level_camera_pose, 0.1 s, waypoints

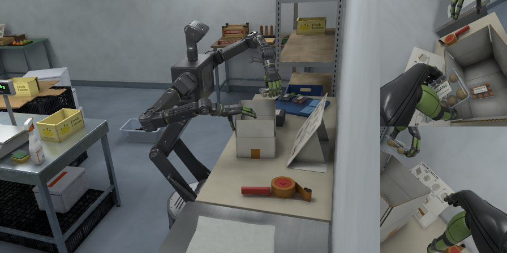R 192 781 1666, 49 87 8, 86 -50 13, 96, tips 15 -12 123, 21 106 124, 4 106 125, -12 107 121, -28 104 102. L 378 748 1953, 0 100 2, -10 -2 99, 69, tips 16 -3 125, 21 -87 125, 4 -87 125, -13 -86 122, -28 -90 109. Base. Camera 1845, -4 42 90, 100 9 0
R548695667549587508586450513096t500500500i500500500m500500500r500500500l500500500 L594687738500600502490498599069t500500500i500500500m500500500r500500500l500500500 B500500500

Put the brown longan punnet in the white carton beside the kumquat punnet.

R548695667549587508586450512096t499500500i500499500 L582690714500600501510499599055t500482500i500510500m500505499r500504500l499499500
